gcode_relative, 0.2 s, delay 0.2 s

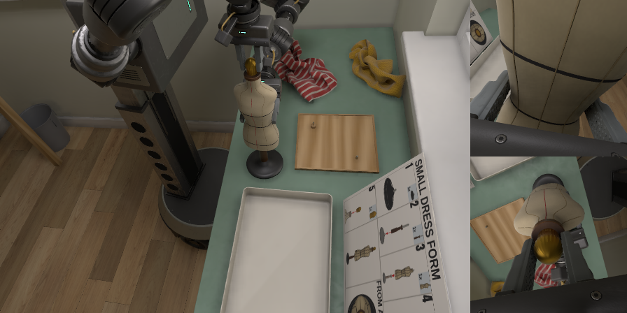R 398 -140 1204, 0 0 -100, -100 -3 0, 29. L 398 -143 1016, 16 -96 -23, -99 -16 0, 80. Camera 657 -746 1745, -31 51 -80, 93 33 -14

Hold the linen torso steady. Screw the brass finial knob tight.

T1 G91 G1 X0.0 Y0.0 Z0.0 A0.0 B0.0 C-17.5 S39.2
T2 G91 G1 X0.0 Y0.0 Z0.0 A0.0 B0.0 C0.0 S73.7
